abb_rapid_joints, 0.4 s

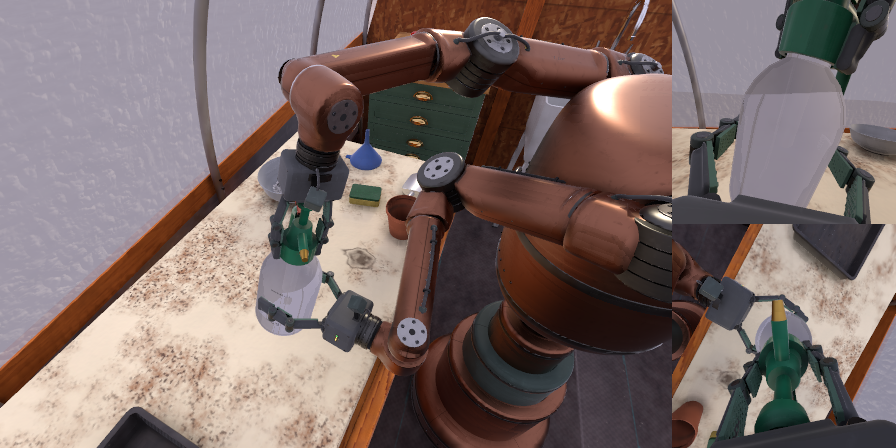R joints 118 -4 -89 29 -63 78 104, 568 320 262, 18 18 -97, 73 63 26, 63. L joints 84 -23 125 129 32 -105 70, 601 343 149, 99 -13 6, -11 -97 -21, 117. Torso joints 454. Camera 341 664 737, 28 -64 -72, -92 -39 -1
T_ROB_R: MoveAbsJ [117.5,-4.3,-89.1,28.6,-63.0,77.8,104.5], vmax, fine, tool0;
T_ROB_R: g_MoveTo 63.5;
T_ROB_L: MoveAbsJ [83.5,-23.2,124.8,128.9,32.3,-104.8,70.1], vmax, fine, tool0;
T_ROB_L: g_MoveTo 116.8;
Set_torso [453.6];

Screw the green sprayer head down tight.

T_ROB_R: MoveAbsJ [118.8,-4.0,-94.0,29.3,-56.9,76.2,147.3], vmax, fine, tool0;
T_ROB_R: g_MoveTo 54.4;
T_ROB_L: MoveAbsJ [83.8,-23.5,124.6,129.2,32.0,-104.5,70.1], vmax, fine, tool0;
T_ROB_L: g_MoveTo 107.3;
